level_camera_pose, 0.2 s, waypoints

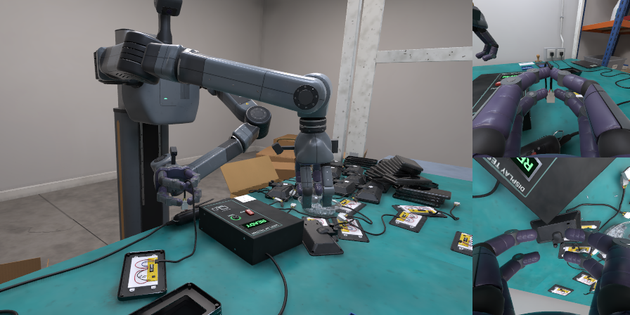R 197 258 697, 11 99 8, 7 -8 99, 42, tips 22 -31 156, 22 31 156, -22 31 156, -22 -30 156. L -123 260 730, 39 0 -92, -92 0 -39, 0, tips 21 5 175, 22 -9 176, -22 -14 175, -22 14 175. Camera 374, 1 22 98, 100 -4 0
R549564424511599508507492599042t500500500i500500500m500500500r500500500 L469565433539500408408500461000t500500500i500500500m500500500r500500500

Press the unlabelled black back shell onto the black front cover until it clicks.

R557568428512599508496492600042i500500501m500501500r500499500 Lt501470481i500544470m500543473r500456473
